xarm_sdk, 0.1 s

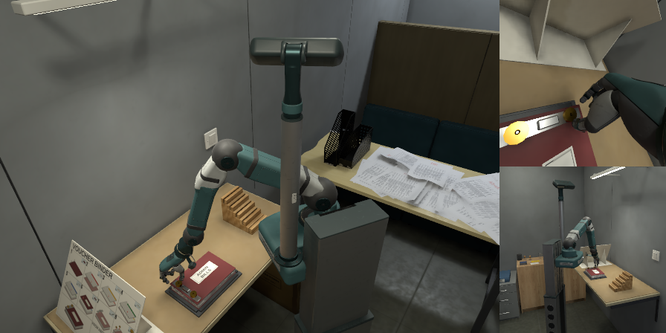R 221 516 72, -2 -7 -100, 32 94 -7, 22, tips 8 22 124, 15 75 125, 6 44 74. Base. Camera -771 536 1188, 79 -28 -54, -36 -93 -4
arm.set_servo_cartesian([220.7, 516.1, 72.0, -176.0, 0.0, 161.1])
arm.set_gripper_position(192)
arm.move_thumb(8.3, 22.3, 123.8)
arm.move_index(15.1, 74.6, 125.5)
arm.move_middle(6.1, 43.5, 73.9)
base.move(0.0, 0.0, 0.0)

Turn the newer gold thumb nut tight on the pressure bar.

arm.set_servo_cartesian([197.4, 517.1, 79.8, -176.0, 0.0, 163.6])
arm.set_gripper_position(259)
arm.move_thumb(12.3, 14.3, 124.8)
arm.move_index(15.1, 74.3, 125.5)
arm.move_middle(6.1, 43.6, 74.1)
